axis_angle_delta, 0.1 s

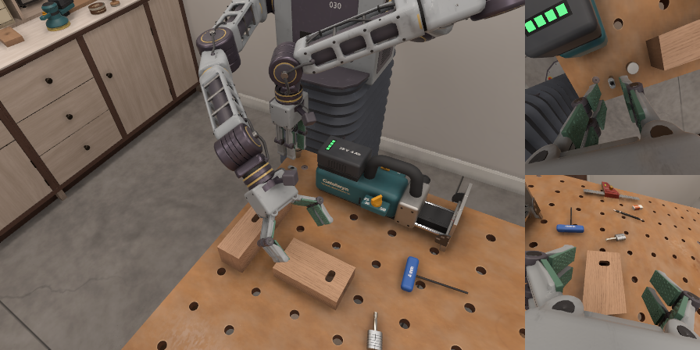R 719 280 116, 19 75 -63, 97 -25 0, 112. L 474 103 109, 0 0 -100, 100 -7 0, 34. Camera 1087 494 741, -55 -45 -71, -55 83 -9

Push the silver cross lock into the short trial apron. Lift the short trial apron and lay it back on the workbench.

right position: 0.0 0.1 -2.2; rotation: 0.64 -0.77 0.02 0.1
left position: 0.1 0.1 -2.2
